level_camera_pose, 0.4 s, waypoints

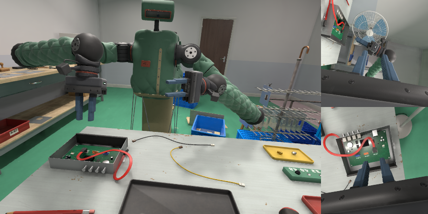R -224 206 461, -2 96 -27, -100 0 8, 26. L 37 120 535, -89 0 -46, 0 -100 0, 33. Camera 331, 2 33 94, 100 -5 0
R444552365498596473400500508026 L509530384411500454500400500033

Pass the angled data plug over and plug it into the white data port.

done
